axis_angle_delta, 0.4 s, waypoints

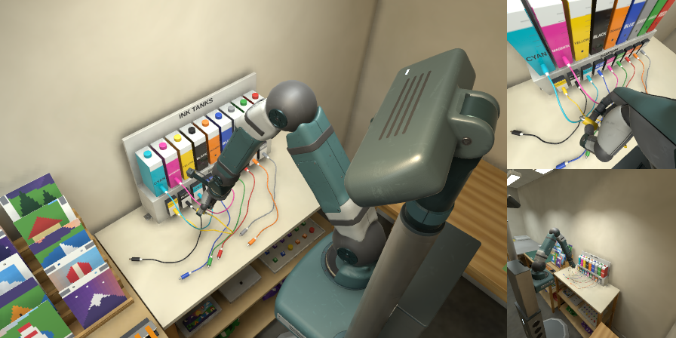R 519 85 168, 11 61 -78, 39 -75 -53, 1, tips 18 34 106, 18 57 108, 7 45 62. Base. Camera -110 531 1197, 46 -50 -74, -73 -68 1

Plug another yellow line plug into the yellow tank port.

position: 5.1 -7.2 0.2; rotation: 0.19 0.21 -0.96 26.4; gripper: 0.1; thumb: 0.1 0.5 -0.2; index: 0.1 -0.7 -0.4; middle: 0.0 0.0 0.0
base: 0.0 0.0 0.0
